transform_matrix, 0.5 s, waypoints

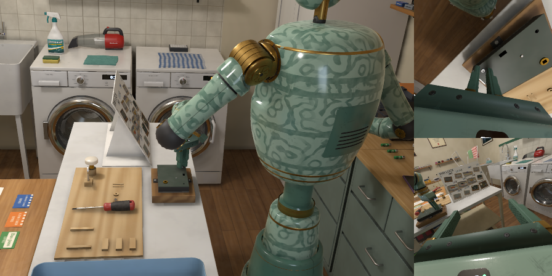R 332 -237 196, 80 58 -14, 58 -81 -1, 110. L 366 240 71, 0 0 -100, -16 99 0, 16. Base. Camera -981 1098 910, 74 -53 -41, -56 -83 6
right matrix: 0.124 0.582 0.804 0.332 0.073 -0.813 0.577 -0.237 0.990 -0.013 -0.144 0.196; gripper: 0.110
left matrix: -0.988 -0.157 0.004 0.366 -0.157 0.988 0.001 0.240 -0.004 0.000 -1.000 0.071; gripper: 0.016
base: 0.000 0.000 0.000

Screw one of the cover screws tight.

right matrix: 0.124 0.581 0.804 0.332 0.073 -0.813 0.577 -0.237 0.990 -0.013 -0.143 0.196
left matrix: -0.308 -0.951 0.003 0.365 -0.951 0.308 0.006 0.240 -0.007 -0.001 -1.000 0.071
